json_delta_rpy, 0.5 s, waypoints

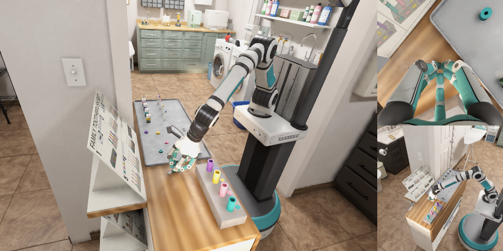R 667 259 38, 38 -8 -92, -90 18 -39, 13, tips 0 -15 147, 14 -5 146, 9 13 147, -8 12 146, -14 -4 146. Base. Camera 902 851 632, -35 -77 -53, -93 37 9

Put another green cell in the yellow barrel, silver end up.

{"arm": {"position": {"x": 6.7, "y": 0.2, "z": 10.3}, "rotation": {"roll": 0.6, "pitch": 5.2, "yaw": 4.5}, "grip": 0.24, "thumb": {"thumb_x": 0.0, "thumb_y": -13.7, "thumb_z": 0.0}, "index": {"index_x": 13.0, "index_y": -3.9, "index_z": -0.2}, "middle": {"middle_x": 7.9, "middle_y": 10.6, "middle_z": -0.2}, "ring": {"ring_x": -8.5, "ring_y": 11.9, "ring_z": -0.2}, "little": {"little_x": -13.0, "little_y": -4.5, "little_z": 0.8}}, "base": {"forward": -0.2, "left": -0.2, "turn_left": 0.0}}
